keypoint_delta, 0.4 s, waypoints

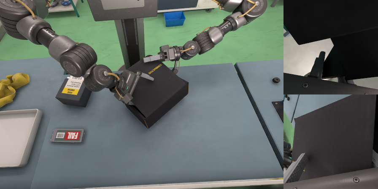R -14 507 292, 69 70 16, -43 58 -69, 107. L -7 482 442, -97 0 -23, 15 -77 -63, 26. Base. Camera 614, -5 88 48, 100 5 0

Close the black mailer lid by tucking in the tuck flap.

R500502503495505501506494498 L502505492496518519504483482 B500500500
